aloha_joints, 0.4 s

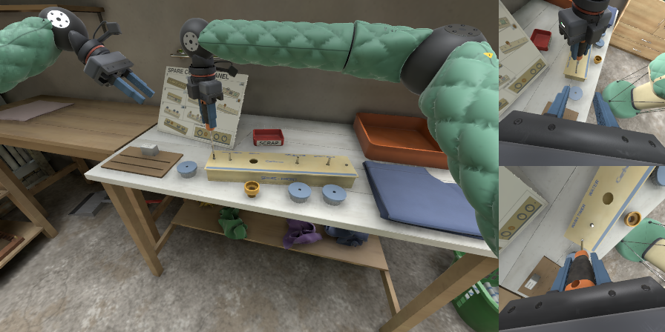R joints 108 12 -91 92 107 -92 -53, 710 176 191, 0 0 -100, -72 -69 0, 33. L joints 92 70 -69 106 131 -82 -48, 687 341 271, 0 -71 -71, -100 -1 0, 44. Torso joints 444. Base. Camera 149 12 439, 81 6 -59, 8 -100 0
[1.609, 1.218, -1.202, 1.852, 2.292, -1.426, -0.831, 0.40, 1.888, 0.201, -1.594, 1.603, 1.876, -1.599, -0.933, 0.30, 0.444, 0.000, 0.000, 0.000]

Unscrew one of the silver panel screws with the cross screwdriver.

[1.609, 1.218, -1.202, 1.853, 2.292, -1.426, -0.832, 0.40, 1.957, 0.195, -1.678, 1.600, 1.938, -1.535, -0.060, 0.00, 0.444, 0.000, 0.000, 0.000]
